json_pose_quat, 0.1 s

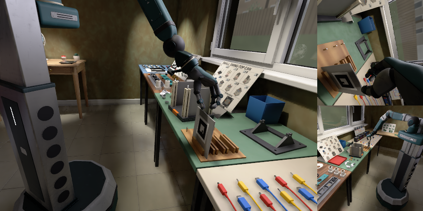R 144 -709 891, -37 -33 -87, 66 -75 0, 23, tips 15 28 125, 24 66 125, 7 66 125. Base. Camera -422 -814 1095, 82 44 -36, 48 -87 5
{"arm": {"position": [0.144, -0.709, 0.891], "rotation": [0.090, 0.905, 0.339, -0.240], "gripper": 0.023, "thumb": [0.015, 0.028, 0.125], "index": [0.024, 0.066, 0.125], "middle": [0.007, 0.066, 0.125]}, "base": [0.000, 0.000, 0.000]}

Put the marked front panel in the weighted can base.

{"arm": {"position": [0.145, -0.708, 0.883], "rotation": [0.090, 0.907, 0.336, -0.237], "index": [0.024, 0.066, 0.126]}}
